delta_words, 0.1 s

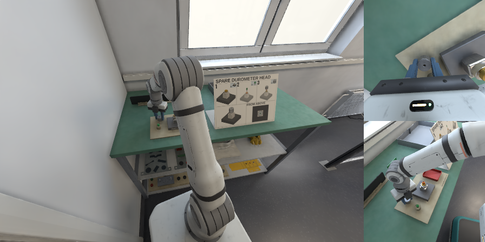R -145 527 595, 1 100 0, 97 -1 -26, 33. Camera 560, 0 68 73, 100 0 0

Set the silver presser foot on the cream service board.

R down 7 near 1 tipnear 1 open 11
